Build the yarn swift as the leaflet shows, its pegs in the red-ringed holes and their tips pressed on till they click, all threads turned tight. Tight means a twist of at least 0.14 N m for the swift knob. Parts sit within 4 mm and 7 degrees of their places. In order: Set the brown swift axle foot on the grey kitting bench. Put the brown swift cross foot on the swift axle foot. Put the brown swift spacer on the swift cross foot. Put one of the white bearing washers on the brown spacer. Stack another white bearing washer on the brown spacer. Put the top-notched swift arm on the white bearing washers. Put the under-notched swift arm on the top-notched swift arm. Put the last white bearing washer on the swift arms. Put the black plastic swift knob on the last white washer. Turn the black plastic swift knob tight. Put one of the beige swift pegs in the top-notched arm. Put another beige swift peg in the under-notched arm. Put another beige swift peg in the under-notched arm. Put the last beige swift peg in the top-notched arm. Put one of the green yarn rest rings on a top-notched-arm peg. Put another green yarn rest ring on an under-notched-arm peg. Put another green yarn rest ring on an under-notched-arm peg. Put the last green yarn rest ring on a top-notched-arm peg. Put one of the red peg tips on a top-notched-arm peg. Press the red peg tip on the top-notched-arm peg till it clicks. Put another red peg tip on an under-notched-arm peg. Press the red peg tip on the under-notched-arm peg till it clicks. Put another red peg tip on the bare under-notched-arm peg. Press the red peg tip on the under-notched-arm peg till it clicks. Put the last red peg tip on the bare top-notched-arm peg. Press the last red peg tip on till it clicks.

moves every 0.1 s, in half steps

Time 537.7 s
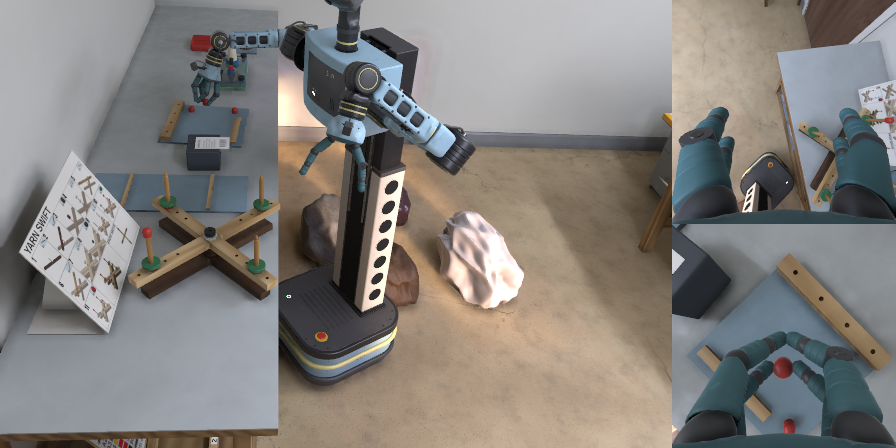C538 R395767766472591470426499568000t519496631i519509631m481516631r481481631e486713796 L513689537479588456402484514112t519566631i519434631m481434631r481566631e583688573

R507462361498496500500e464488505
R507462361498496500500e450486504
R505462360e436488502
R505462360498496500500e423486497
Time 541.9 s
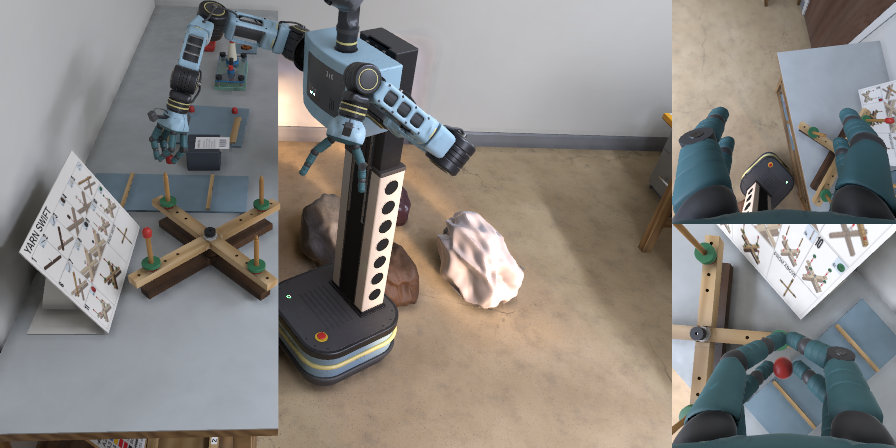C538 R397738621475591466420500559000t519496630i519509630m481516631r481481631e418675715 L513689537479588457402484514112t519566631i519434631m481434631r481566631e583689573

R488512457
R493514474
R496514489
hold
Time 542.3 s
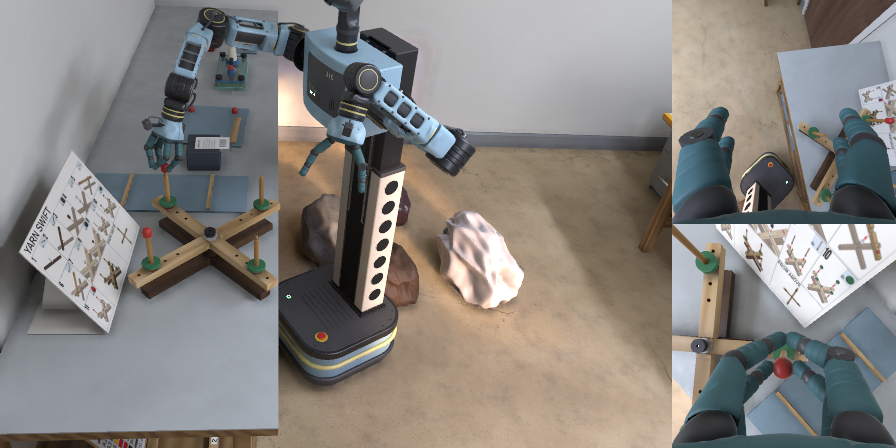C538 R396741615475591466420500559000t519496630i519509630m481516631r481481631e419677709 L513689537479588457402484514112t519566631i519434631m481434631r481566631e583689573

hold
hold
R502500502
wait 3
R499502504
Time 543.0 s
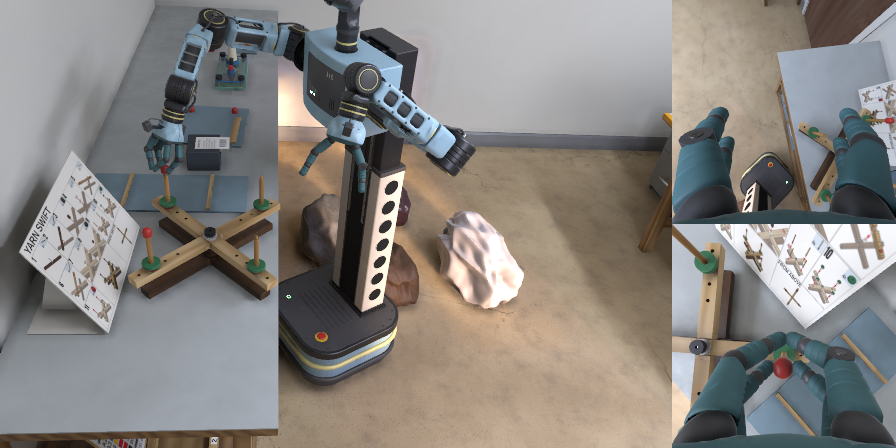C538 R396741615475591466420500559000t519496630i519509630m481516631r481481631e419677709 L513689537479588457402484514112t519566631i519434631m481434631r481566631e583689573

R499504504
R499506504i500496499
R501506504
R501504504
